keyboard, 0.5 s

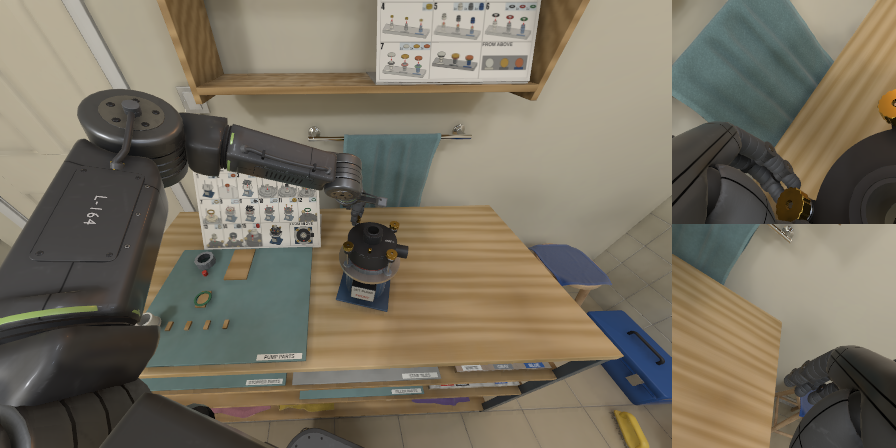R 478 233 146, 0 100 0, 31 0 95, 81, tips 13 -10 103, 18 89 104, 3 90 105, -11 90 102, -24 88 86. L 53 390 458, -1 100 1, -30 0 -95, 20, tips 12 -23 105, 20 -56 105, 5 -55 106, -8 -34 53, -18 -33 48. Base. Head 18 42. Camera 616, 0 67 74, 100 0 0

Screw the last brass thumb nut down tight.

L> e4 x19 thumb 3 -23 -10 index -2 11 -4 middle -1 10 -6 ring 0 0 -3 little 0 0 -3
